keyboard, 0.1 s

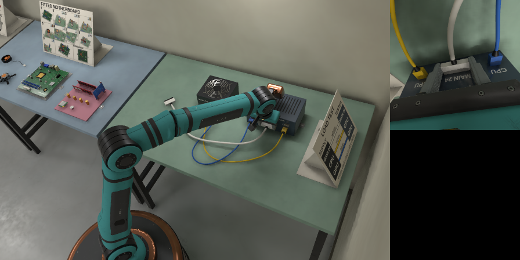R 132 1179 928, 13 97 22, -88 0 48, 53. Base. Camera 1227, -12 78 62, 99 15 0

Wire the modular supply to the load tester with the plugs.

> a1 z15
